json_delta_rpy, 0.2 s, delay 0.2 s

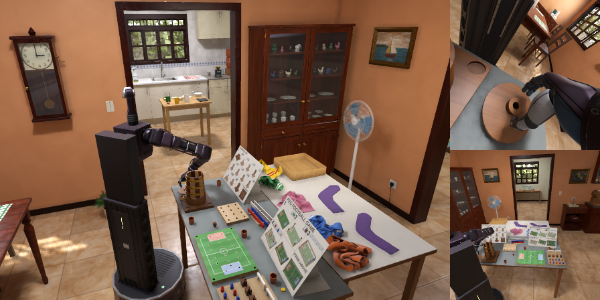R 340 -155 50, 0 -1 -100, -50 87 -1, 54, tips 13 6 104, 20 72 105, 5 73 105, -8 34 56, -18 33 50. Base. Camera -1286 -1267 1127, 83 40 -38, 43 -90 -2

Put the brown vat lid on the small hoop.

{"arm": {"position": {"x": 0.2, "y": -1.1, "z": -4.9}, "grip": 0.54, "thumb": {"thumb_x": 0.1, "thumb_y": 5.7, "thumb_z": 0.0}, "index": {"index_x": 0.0, "index_y": -4.8, "index_z": 0.0}, "middle": {"middle_x": 0.0, "middle_y": -5.1, "middle_z": 0.0}}}
